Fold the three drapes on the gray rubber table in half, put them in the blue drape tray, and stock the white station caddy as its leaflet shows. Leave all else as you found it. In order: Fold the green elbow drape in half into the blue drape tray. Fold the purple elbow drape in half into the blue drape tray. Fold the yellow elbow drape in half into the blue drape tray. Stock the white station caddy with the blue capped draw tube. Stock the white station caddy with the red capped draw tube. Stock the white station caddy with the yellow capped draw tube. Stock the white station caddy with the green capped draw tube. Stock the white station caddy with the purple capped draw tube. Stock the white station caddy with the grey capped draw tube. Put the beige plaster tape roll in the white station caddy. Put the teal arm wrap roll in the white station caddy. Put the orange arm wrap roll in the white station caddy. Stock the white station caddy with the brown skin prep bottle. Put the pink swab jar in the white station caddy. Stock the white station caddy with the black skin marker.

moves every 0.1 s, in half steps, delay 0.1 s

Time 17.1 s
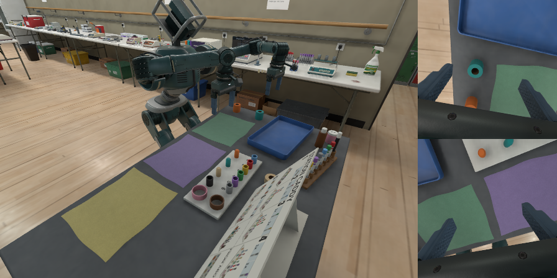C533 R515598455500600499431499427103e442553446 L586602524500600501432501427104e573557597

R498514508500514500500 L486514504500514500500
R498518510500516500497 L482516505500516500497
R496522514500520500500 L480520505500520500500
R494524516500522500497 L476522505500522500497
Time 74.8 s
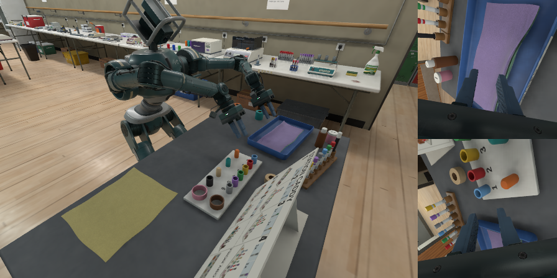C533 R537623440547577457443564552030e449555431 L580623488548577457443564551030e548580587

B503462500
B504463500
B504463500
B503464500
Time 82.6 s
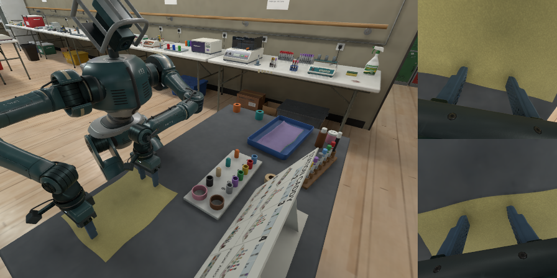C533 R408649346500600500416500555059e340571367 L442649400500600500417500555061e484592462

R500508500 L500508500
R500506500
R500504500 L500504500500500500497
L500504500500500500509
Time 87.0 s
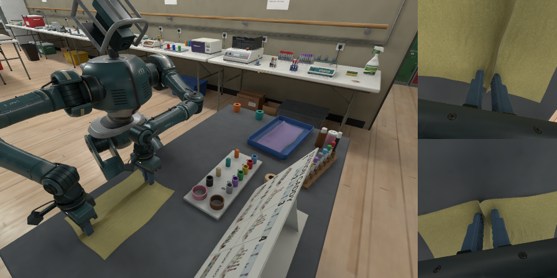C533 R408651346500600500416500554013e341572367 L442650399500600500416500555013e484592463

R500502500500502500495 L502504500500500500496
hold
hold
hold
R500502498500498500495 L502504500500500500495
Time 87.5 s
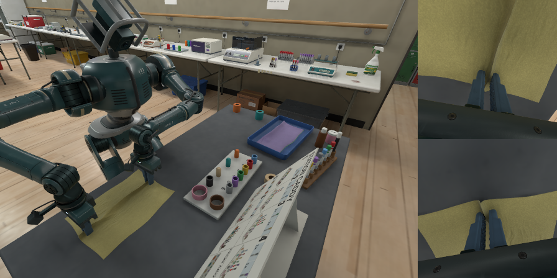C533 R408651346500600500417500555007e340572367 L442650400499600500416500555010e484592463

L502504500500500500495
R500502500500500500500
hold
L504504500500500498500
hold
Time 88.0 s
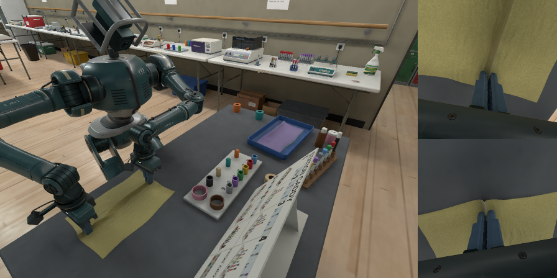C533 R408651346500600500416500555002e340572367 L442650400499600500416499555003e484592463

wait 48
L504502500
L504498500
L502496500
L500496500500500500506
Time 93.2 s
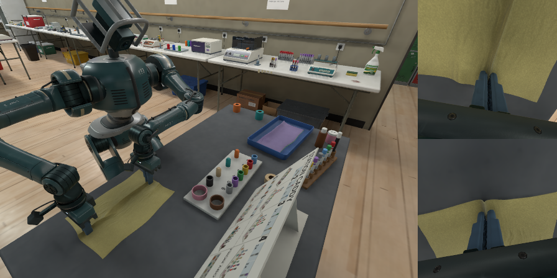C533 R408651346500600500416500555002e340572367 L442650400500600500416500555003e484592463

L500496500
L500496500500500500511
L500498500
L502498498500500500507
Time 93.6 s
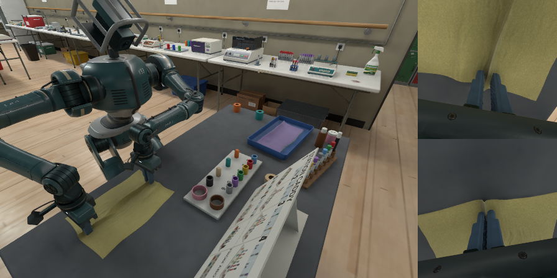C533 R408651346500600500416500555002e340572367 L442649400500600500416500555014e484592463

L504500498
L504500496500500500507
L506500496
L506500496500500500506
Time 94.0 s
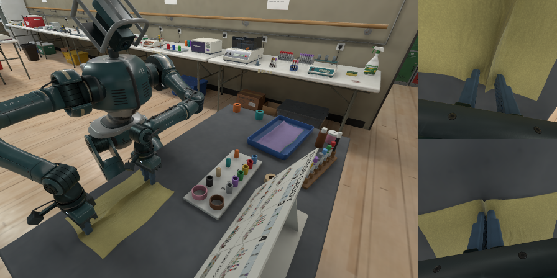C533 R408651346500600500416500555002e340572367 L443649399500600500416500555028e484592463

L506500496
L504500496
hold
hold
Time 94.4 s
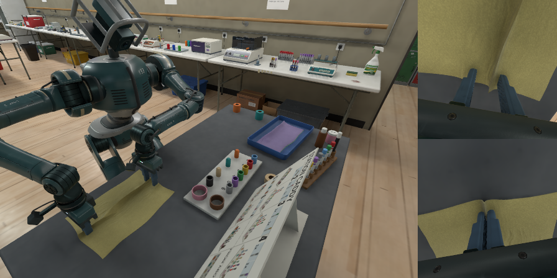C533 R408651346500600500416500555002e340572367 L444649398500600500416500555034e484592463

hold
L502502500500500500497
hold
L502502498500500500497
L500502498
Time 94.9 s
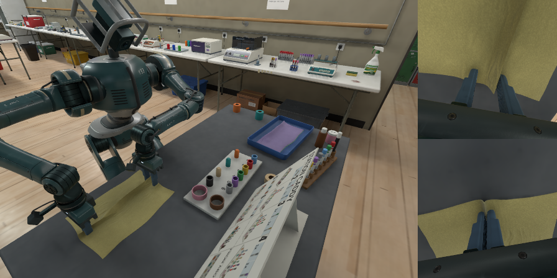C533 R408651346500600500416500555002e340572367 L444649398500600500416500555031e484592463

L500504500
L500504500
L502504500
L500506500
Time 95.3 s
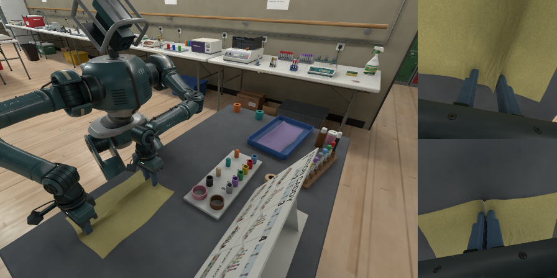C533 R408651346500600500416500555002e340572367 L444650398500600500416500555028e484592463

hold
hold
L500504500
hold
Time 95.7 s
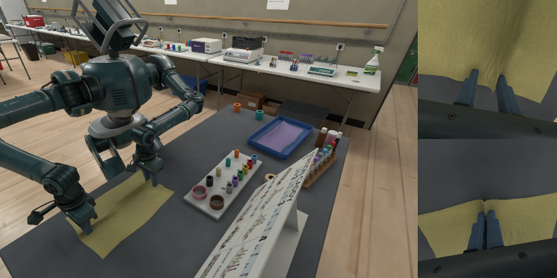C533 R408651346500600500416500555002e340572367 L444650398500600500416500555028e484592463

hold
L500504500500500500494
hold
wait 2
L500504500500500500496
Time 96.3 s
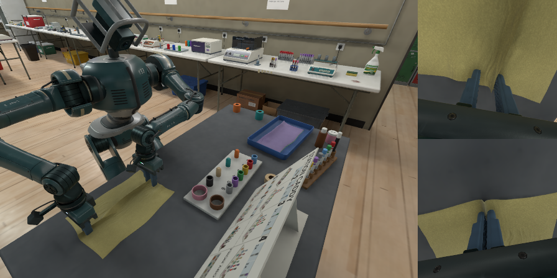C533 R408651346500600500416500555002e340572367 L444650398500600500416500555023e484592463

hold
hold
hold
L500502500502500500495
hold
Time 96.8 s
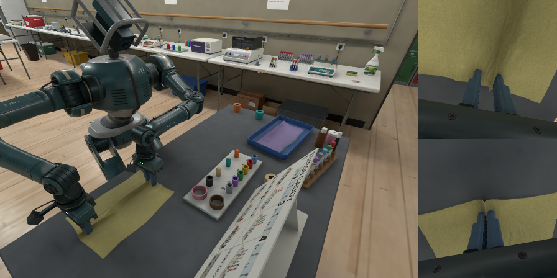C533 R408651346500600500416500555002e340572367 L444650398500600500416500555019e484592463

L502504498500500500500
hold
L502502498500500500496
hold
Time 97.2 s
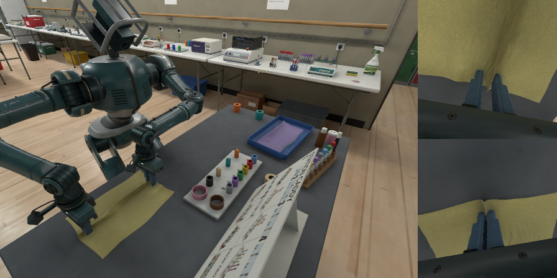C533 R408651346500600500416500555002e340572367 L444650398500600500416500555012e484592462

hold
hold
L502504500498500500496
hold
hold
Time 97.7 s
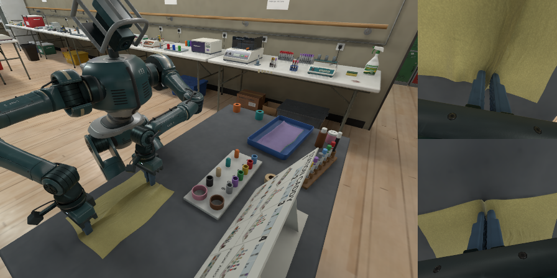C533 R408651346500600500416500555002e340572367 L444650398499600500417500555008e484592463

hold
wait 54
L504506502502500498504
L504506502502500500508
hold
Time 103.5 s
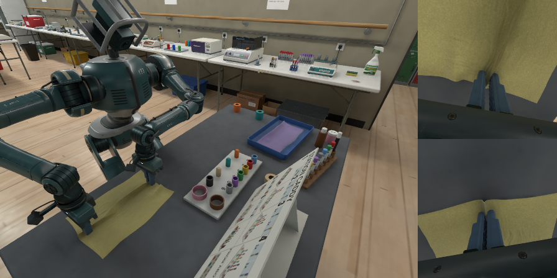C533 R408651346500600500416500555002e340572367 L444650398500600499417500555009e484592463

L502502500502498500506
hold
L502502500500500500504
L500502500
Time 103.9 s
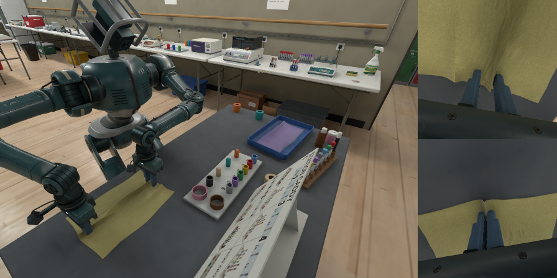C533 R408651346500600500416500555002e340572367 L444650398499600500416499555021e484592463

L500502500500500500505
hold
L498504500500500500505
hold
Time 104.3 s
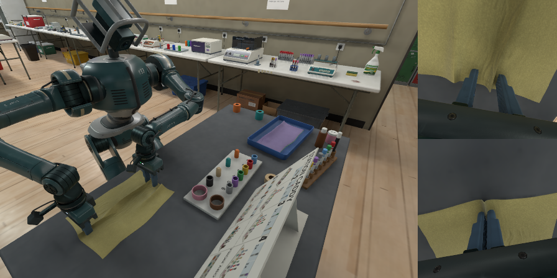C533 R408651346500600500416500555002e340572367 L444650398499600500416499555029e484592463

L498502502500500500505
hold
L500504500500500500505
L498504502
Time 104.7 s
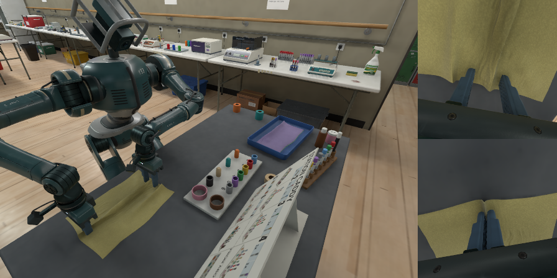C533 R408651346500600500416500555002e340572367 L444650399499600500416500555039e484592463

L498504502500500500505
hold
L498504500502500500505
hold
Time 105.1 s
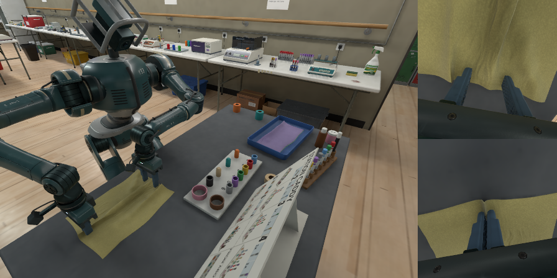C533 R408651346500600500416500555002e340572367 L443650399500600500416500555048e484593463

L500504500500500500505
L498504502
L500504500500500500505
L500504500
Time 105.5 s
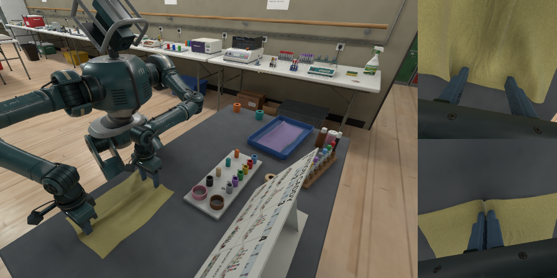C533 R408651346500600500416500555002e340572367 L443650399500600500416500555057e484593463

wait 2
L500500500
L500496500
L502492500
L500492498500500502497
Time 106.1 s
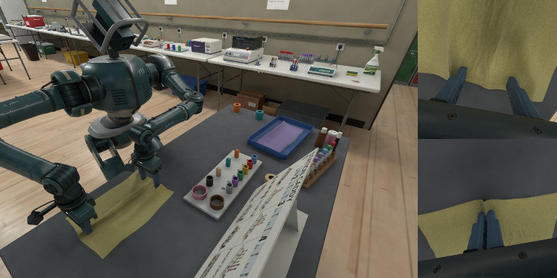C533 R408651346500600500416500555002e340572367 L443650399500600500416500555062e484592463

L502494498
L502498496500500500497
L504500494
L506500494
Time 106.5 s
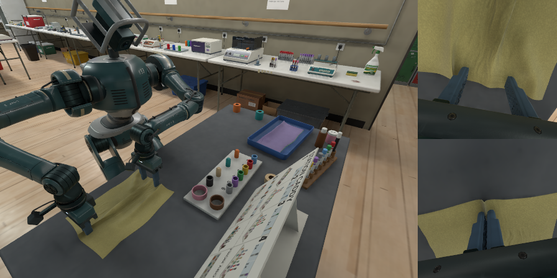C533 R408651346500600500416500555002e340572367 L443649399499600500416499555058e484592463

L506500494
L504500496
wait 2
L500502498
hold
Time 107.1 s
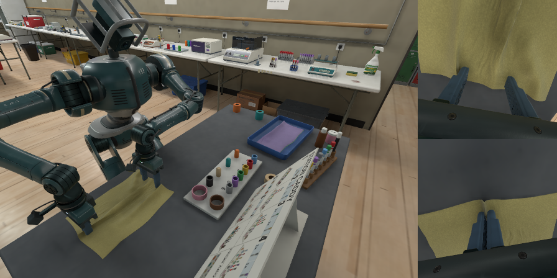C533 R408651346500600500416500555002e340572367 L444649398499600500416499555058e484592462

L500506500
L500508500
L502506500
L500506500
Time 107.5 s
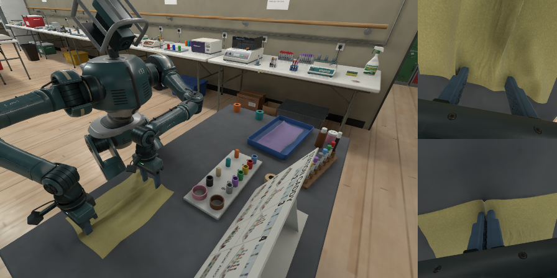C533 R408651346500600500416500555002e340572367 L445650397499600500416499555058e484592462

L500506500
L500504500500500500497
hold
hold
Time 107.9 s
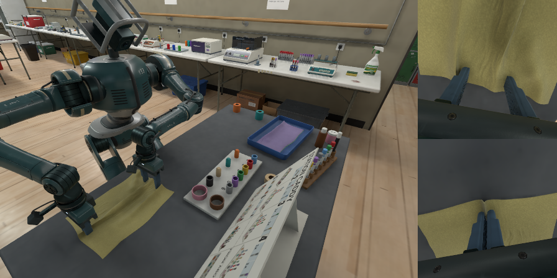C533 R408651346500600500416500555002e340572367 L445650397500600500416500555055e484593462

hold
hold
L500504500500500500494
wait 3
L498504500502500502495
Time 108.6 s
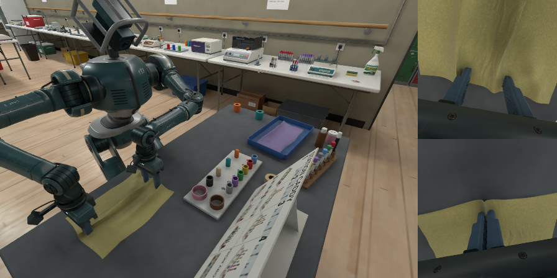C533 R408651346500600500416500555002e340572367 L445650397500600500416500555050e484592462

hold
hold
hold
L498504502500500500495
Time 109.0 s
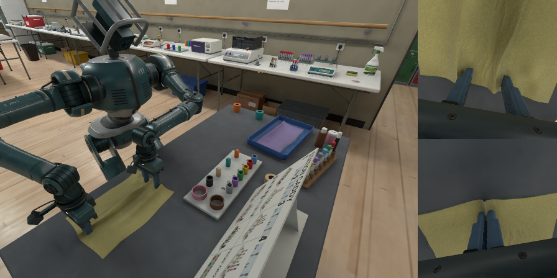C533 R408651346500600500416500555002e340572367 L445650397500600500416499555045e483593462

hold
hold
hold
L498504500500500502494
hold
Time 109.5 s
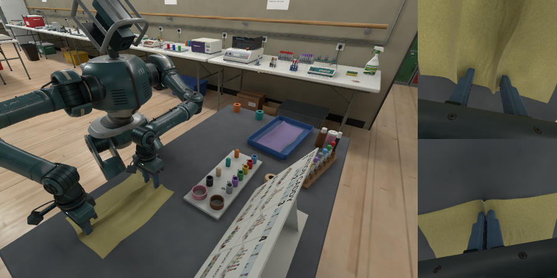C533 R408651346500600500416500555002e340572367 L445650397500600500416500555040e483593462

hold
hold
L500504502502500500495
hold
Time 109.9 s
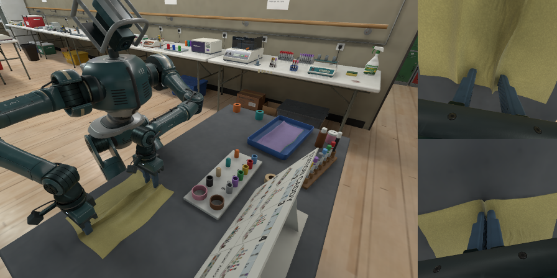C533 R408651346500600500416500555002e340572367 L445650397500600500416500554031e484593462

L498504500
hold
L498504502500500500494
hold
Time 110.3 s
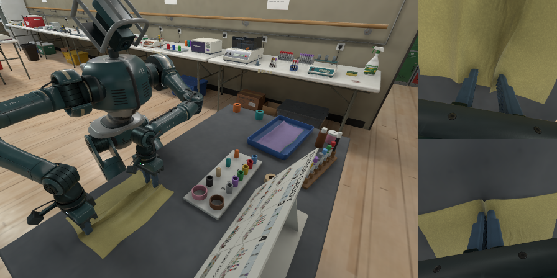C533 R408651346500600500416500555002e340572367 L445650397500600500416500554026e483593462

hold
hold
L500504500500502502495
hold
hold
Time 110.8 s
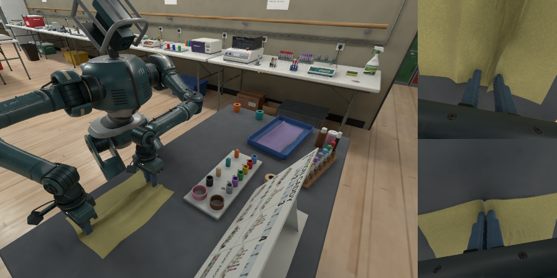C533 R408651346500600500416500555002e340572367 L445650397500600500416500555021e484593462

hold
L500504500502500500494
hold
hold
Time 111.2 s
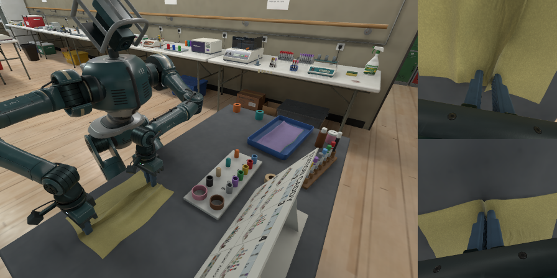C533 R408651346500600500416500555002e340572367 L445650397499600501417499555015e483593462

hold
L500504500500498500493
hold
hold
hold
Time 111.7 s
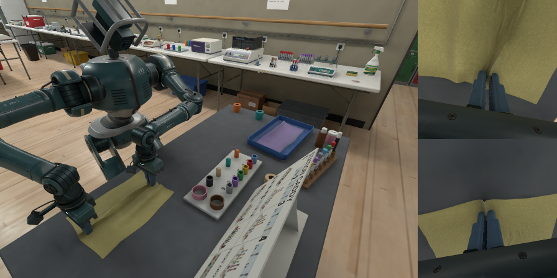C533 R408651346500600500416500555002e340572367 L444650397499600500416499554007e483593462

hold
hold
R500500500 L500500500500500500505
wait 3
L500502500500500500497
L500502500500500500494
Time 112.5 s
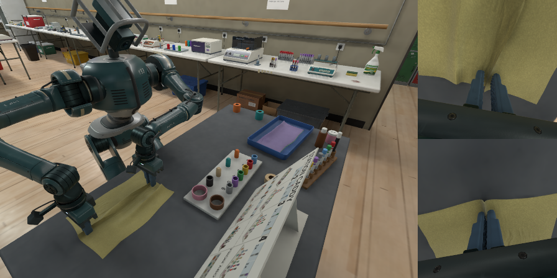C533 R408651346500600500416500555002e340572367 L444650397499600500416499554012e483593462

L500502500500500500495
hold
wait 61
R500498500 L500498500
R500494500 L500494500
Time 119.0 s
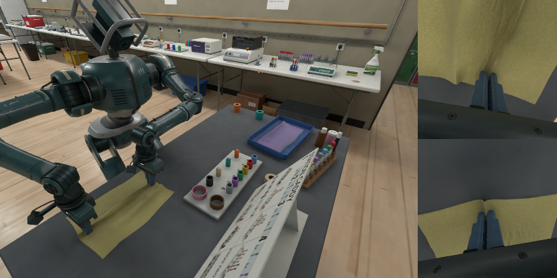C533 R408651346500600500416500555002e340572367 L444650397499600501416499554003e483593462

R500486500 L500486500
R500478500 L500478500
R500472500 L500472498
R500468500 L500468498
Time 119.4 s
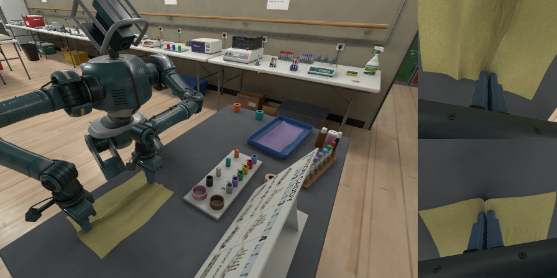C533 R408648346500600500416500555002e340571367 L444647397499600500416499554003e484591462

R500462500 L500462500
R500458500 L500458502500502500500
R500454500 L500456500
R500454500500502500500 L498454500
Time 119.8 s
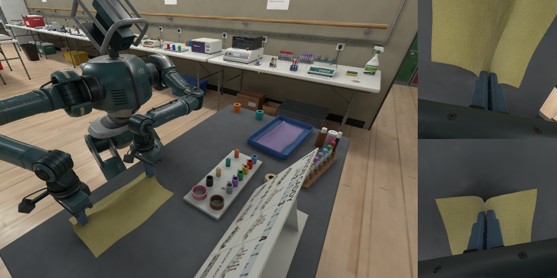C533 R408638346500600500416500555002e338570368 L445638397499600500417499555003e484588462

R500452500 L498452500
R500450500 L500450500
R500450500 L500450500
R500450500 L500450500500502500500
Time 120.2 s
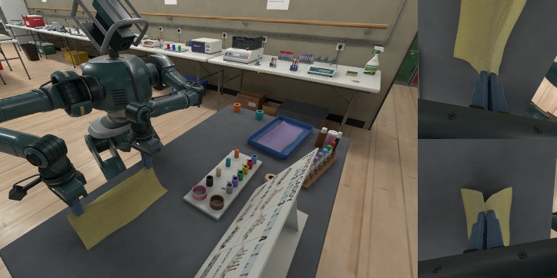C533 R408629346500600500417500555002e337568369 L444628397500600500417499555003e484582461

R500450500e502482502 L500452500e498468498
R502452500 L498454500
R500454500 L500456500
R500458500 L500458500e496464498
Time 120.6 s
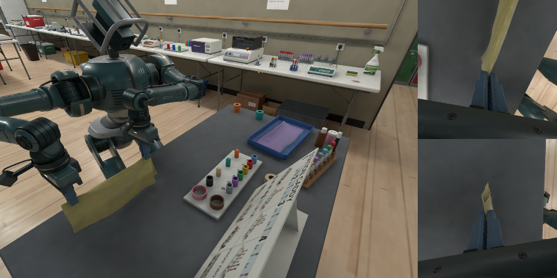C533 R408616346500600500417500555002e337565369 L444617397500600500417500556003e484576461

R500462500 L500462498e496456500
R500466500 L500466498e498466504
R502472500500502500500 L500472500e498474504
R502476500 L500476500e498474504
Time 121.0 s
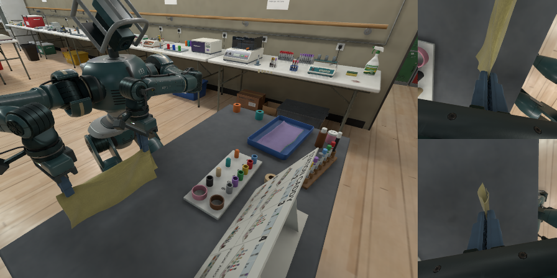C533 R408608346500600500417500556002e337562369 L444608397500600500417500556003e483568461

R500484500 L500484500e498482502
R500490500 L500490500e500484504
L500496500500502500500
L502498500
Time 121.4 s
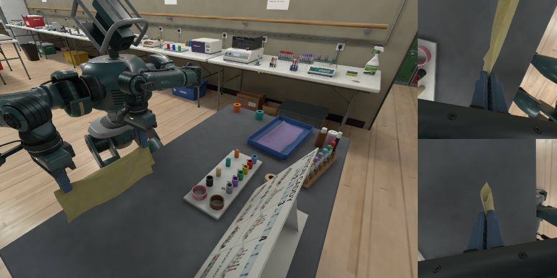C533 R408605346500600500417500556002e338561369 L444605397500600500417500556003e482564461

hold
hold
hold
hold
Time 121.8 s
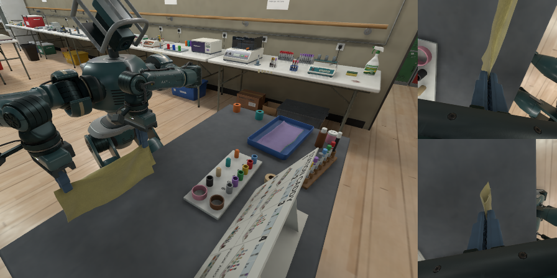C533 R408605346500600500417500556002e338561369 L444605397500600500418500557003e483563461

hold
hold
hold
hold
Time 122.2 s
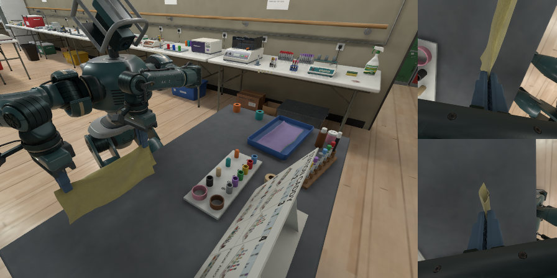C533 R408605346500600500417500556002e338561369 L444605397500600500418500557003e483563461

hold
hold
hold
hold
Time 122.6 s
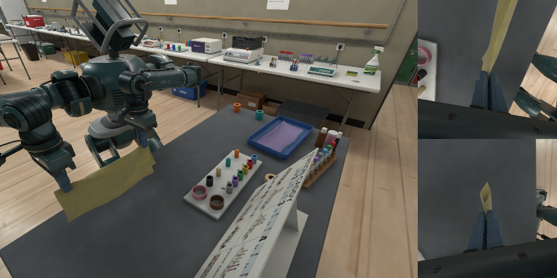C533 R408605346500600500417500556002e338561369 L444605397500600500418500557003e483563461

hold
hold
B500501500
B500503500
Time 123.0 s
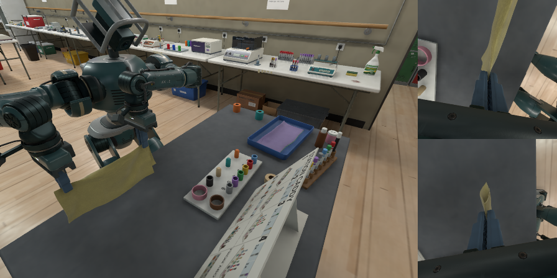C533 R408605346500600500417500556002e338561369 L444605397500600500418500557003e483563461

B499507500
B499510500
R500498500 B499514500
B499517500
